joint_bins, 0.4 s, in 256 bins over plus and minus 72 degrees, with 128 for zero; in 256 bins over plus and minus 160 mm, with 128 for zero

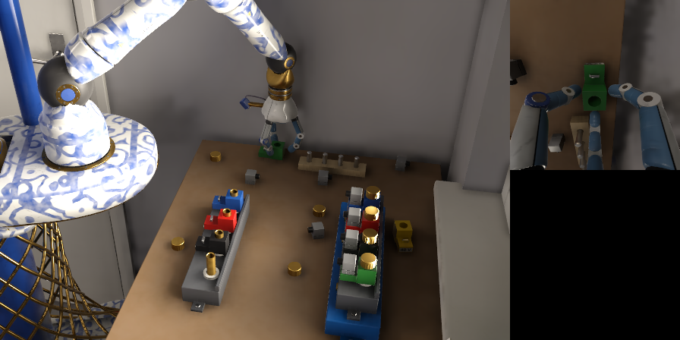R joints -11 49 9 94 -11 38 -14, 538 151 853, 0 0 -100, 77 63 0, 48, tips 0 -32 146, 27 16 146, -28 16 146. Torso joints 586. Base. Camera 301 -1218 1758, 10 81 -58, 99 -13 0

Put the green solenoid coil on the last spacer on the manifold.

128 128 128 128 128 128 128 64 128 132 128 125 127 128 131 127 128 128 128 128 128
